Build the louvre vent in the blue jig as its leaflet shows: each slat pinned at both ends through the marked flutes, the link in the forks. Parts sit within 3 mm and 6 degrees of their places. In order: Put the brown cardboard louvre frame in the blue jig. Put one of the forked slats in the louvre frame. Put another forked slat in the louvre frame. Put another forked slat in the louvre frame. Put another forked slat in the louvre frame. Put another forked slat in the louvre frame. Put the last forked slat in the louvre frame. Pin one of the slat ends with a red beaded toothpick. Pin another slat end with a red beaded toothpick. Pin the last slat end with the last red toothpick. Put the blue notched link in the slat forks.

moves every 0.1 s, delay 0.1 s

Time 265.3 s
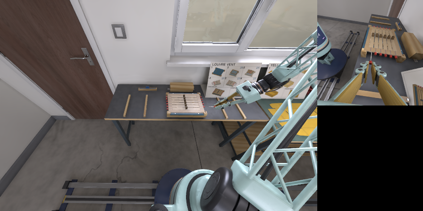C550 R621659376431572502502499600011e641494333 E500550

R498510499
R499504500500500499500
hold
hold
hold
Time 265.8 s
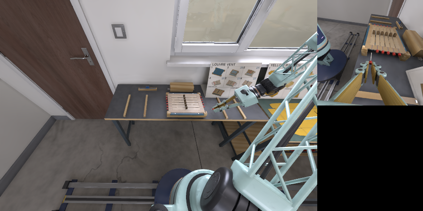C550 R621664375430571502503500600011e644498335 E500550

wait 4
R499501500
R497501500
R495501500
R494501500
R494501500
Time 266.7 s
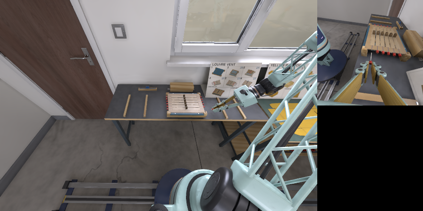C550 R619664376430571502503500600011e643498336 E500550

R494500500
R494500499500500501500
R494500499
R494500500
R494499500
